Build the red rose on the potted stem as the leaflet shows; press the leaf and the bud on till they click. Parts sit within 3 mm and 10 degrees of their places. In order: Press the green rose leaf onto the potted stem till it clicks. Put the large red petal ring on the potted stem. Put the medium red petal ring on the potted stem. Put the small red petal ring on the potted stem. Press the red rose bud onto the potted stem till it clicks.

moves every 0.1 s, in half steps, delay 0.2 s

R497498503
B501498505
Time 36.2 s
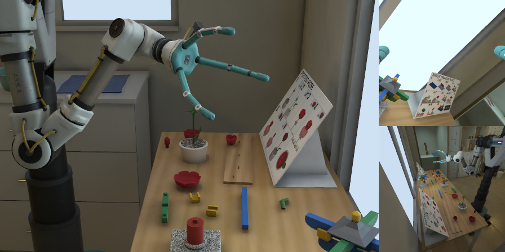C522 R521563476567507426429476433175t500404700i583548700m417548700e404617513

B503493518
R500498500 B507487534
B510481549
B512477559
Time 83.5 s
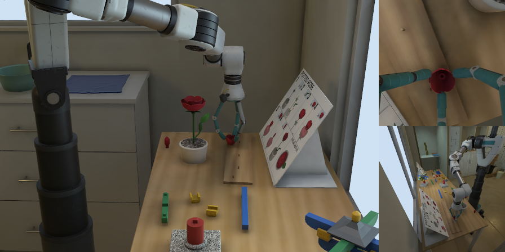C522 R536665637500600500447500585037t500475699i522512699m479512699e503555560

hold
R496480501
R496458499
R493424496500498500500
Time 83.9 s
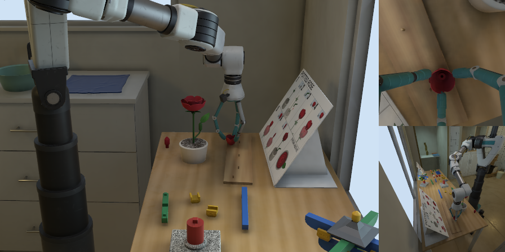C522 R536665637500600500447500585037t500475699i522512699m479512700e503554559

R485398492
R475376485500496500500e545422454
R465366477500494500500
R454362470500490502500
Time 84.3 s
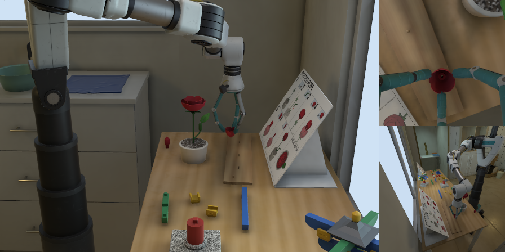C522 R535652637500600500446500584037t500475699i522512699m479512700e510545552

R445364464500488502500
R436368459498486501500e526422445
R427376453498484501500e521424441
R417386446496480501500e517430442
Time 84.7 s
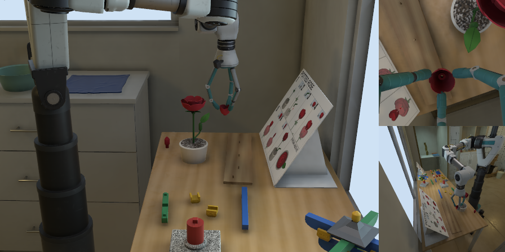C522 R527629631501600501442500581037t500475699i522512699m479512700e516531541

R410400440496478501500e515440442
R403432436496478501500e509458447
R406464439498480501500m505499498e508476452
R427504455497486503500e505500470
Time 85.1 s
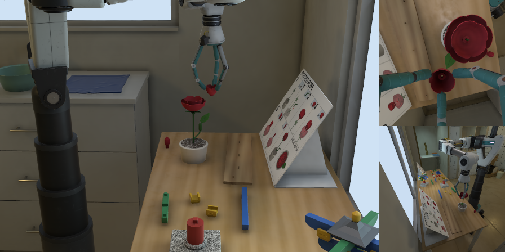C522 R511608620501600500431501573037t500475699i522512699m479512700e519519531

R455526474497492503500
R480528489498496501500
R490514498
hold
